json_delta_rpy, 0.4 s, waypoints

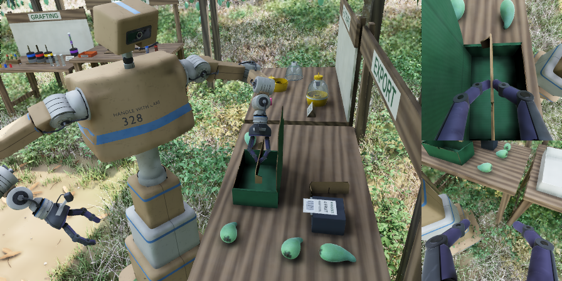R 288 -337 184, 34 63 -70, 88 -47 0, 80, tips 0 -49 146, 0 48 147. L 308 355 147, 32 -38 -87, -76 -65 0, 0, tips 0 8 146, 0 -7 146. Base. Camera 1190 -446 921, -73 47 -49, 59 81 -9

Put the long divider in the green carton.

{"right": {"position": {"x": -0.2, "y": 0.0, "z": -0.1}, "thumb": {"thumb_x": 0.0, "thumb_y": 0.2, "thumb_z": 0.0}, "index": {"index_x": 0.0, "index_y": 0.4, "index_z": 0.0}}, "left": {"position": {"x": 2.3, "y": -1.3, "z": -43.8}, "rotation": {"roll": 1.2, "pitch": -0.3, "yaw": 1.0}, "thumb": {"thumb_x": 0.0, "thumb_y": -7.7, "thumb_z": -3.2}, "index": {"index_x": 0.0, "index_y": 12.8, "index_z": -6.0}}}
